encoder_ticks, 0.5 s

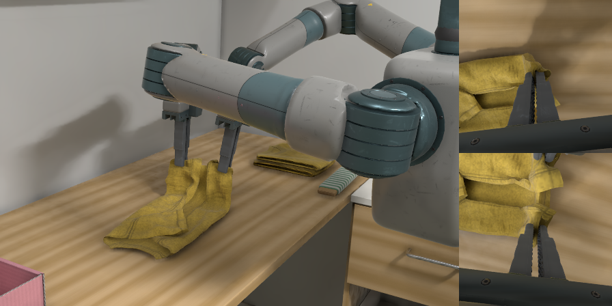R joints 111 27 -117 111 92 -64 66, 598 -102 902, 17 4 -98, 25 -97 0, 8. L joints 95 -1 -98 58 -83 85 -107, 711 -69 900, 2 1 -100, 24 -97 0, 4. Torso joints 638. Base. Camera -261 1043 1372, 57 -77 -29, -80 -60 4
3311,2358,713,3306,3094,1325,2803,8,3127,2037,929,2712,1102,3014,828,4,638,0,0,2048

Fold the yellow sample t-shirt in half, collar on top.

3338,2295,759,3295,3144,1292,2845,8,3165,2128,944,2830,1118,3039,855,0,638,0,0,2048
